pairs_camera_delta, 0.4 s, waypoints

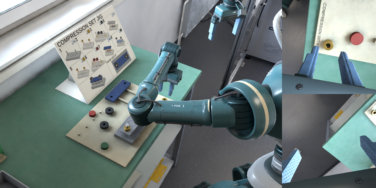R 332 -243 1192, -5 74 67, -90 26 -35, 110. L 107 -14 1295, -5 74 67, -86 -37 35, 38. Base. Camera 933, 5 -74 -67

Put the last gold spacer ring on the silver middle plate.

R: position x=+0 y=+0 z=+0 | L: position x=+0 y=+35 z=+36 rotation rx=+0.2 ry=+0.1 rz=+0.0 | base forward=+0 left=+0 turn_left=+0.0
